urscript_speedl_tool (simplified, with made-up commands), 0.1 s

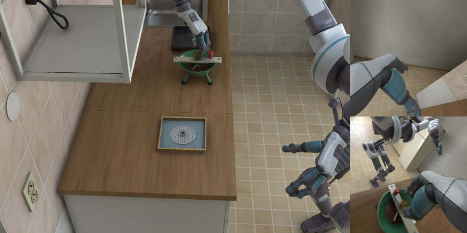R 69 1062 1575, 1 100 2, 54 1 -84, 42, tips 21 27 153, 34 89 154, 9 89 155. L 313 998 832, -80 58 14, 5 -17 98, 119, tips 21 14 152, 30 -130 154, 6 -130 154. Base. Camera 1216, -2 68 73, 100 3 0

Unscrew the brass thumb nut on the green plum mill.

right: speedl(in_tool([0.006, 0.002, 0.002, 0.03, -0.04, 2.02]), a=5)
right: rq_move(165)
right: set_thumb([0.000, 0.000, 0.000])
right: set_index([0.000, 0.000, 0.000])
right: set_middle([0.000, 0.000, 0.000])
left: speedl(in_tool([0.000, 0.000, 0.000, 0.00, 0.00, 0.00]), a=5)
left: rq_move(0)
left: set_thumb([0.000, 0.000, 0.000])
left: set_index([0.000, 0.000, 0.000])
left: set_middle([0.000, 0.000, 0.000])
set_base([0.000, 0.000, 0.00])
